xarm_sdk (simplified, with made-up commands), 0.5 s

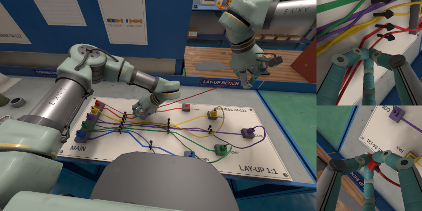R 506 -297 1061, 0 -56 -83, -1 83 -56, 10, tips 0 -7 145, 13 7 146, -15 7 146. L 469 158 861, 5 67 -74, -29 72 64, 0, tips 0 5 147, 6 -4 146, -5 -4 147. Base. Camera 104 7 1344, 66 7 -75, 10 -99 0
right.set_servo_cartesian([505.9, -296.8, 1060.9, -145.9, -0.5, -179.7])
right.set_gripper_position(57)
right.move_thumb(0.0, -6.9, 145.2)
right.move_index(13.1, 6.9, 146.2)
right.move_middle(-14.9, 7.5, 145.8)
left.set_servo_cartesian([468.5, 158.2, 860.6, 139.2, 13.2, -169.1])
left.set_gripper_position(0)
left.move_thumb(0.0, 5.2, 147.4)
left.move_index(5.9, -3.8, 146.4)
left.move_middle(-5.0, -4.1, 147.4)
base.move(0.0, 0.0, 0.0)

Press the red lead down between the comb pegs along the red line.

right.set_servo_cartesian([531.2, -304.8, 1015.1, -145.9, -0.2, -179.5])
right.set_gripper_position(0)
right.move_thumb(0.0, -3.8, 143.2)
right.move_index(-8.9, 1.8, 134.1)
right.move_middle(6.2, 2.4, 134.7)
left.set_servo_cartesian([494.4, 124.9, 856.4, 139.6, 19.9, -163.9])
left.set_gripper_position(49)
left.move_thumb(0.0, -9.8, 139.3)
left.move_index(-10.2, 5.6, 135.0)
left.move_middle(13.1, 7.7, 133.9)
